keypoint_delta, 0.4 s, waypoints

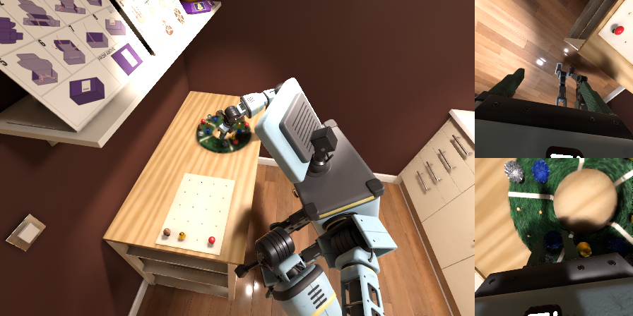R -66 932 1055, -27 94 20, 59 0 81, 30. L 101 733 201, -1 100 0, -18 0 98, 110. Base. Camera 1837, 2 73 68, 100 -3 0

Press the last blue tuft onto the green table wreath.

R498524498519500528483500479 L500500500 B500500500
